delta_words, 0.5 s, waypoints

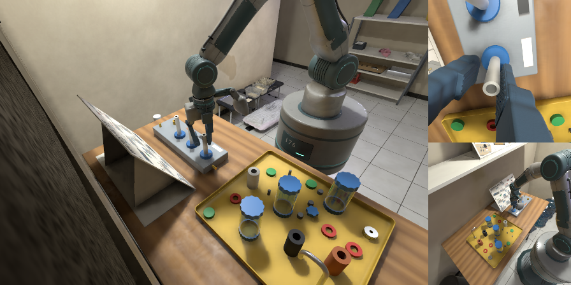R -46 461 575, 0 100 0, 97 0 26, 26. Base. Camera 569, -3 64 77, 100 4 0

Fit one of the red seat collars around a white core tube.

R right 8 up 57 near 5 tipaway 0 open 17
